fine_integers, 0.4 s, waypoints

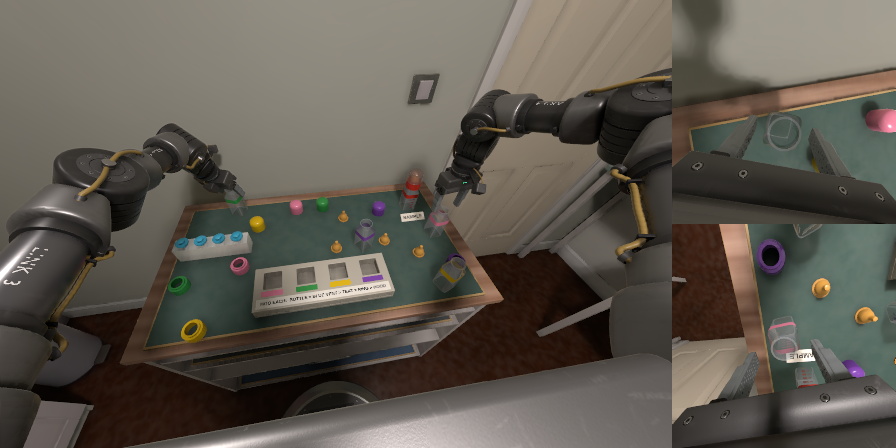R 593 -429 148, 0 0 -100, -16 99 0, 72. L 802 275 112, 38 -15 -91, -38 -93 -1, 72. Base. Camera 129 -11 637, 66 -9 -75, -14 -99 0
59275,-42941,14846,-2499,31305,-51,7200,80172,27470,11217,29451,-5762,6314,7200,0,0,0

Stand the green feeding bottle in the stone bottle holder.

59253,-42946,14855,-2497,31304,-49,7200,80199,27465,9295,29441,-5770,6307,7200,2,0,2
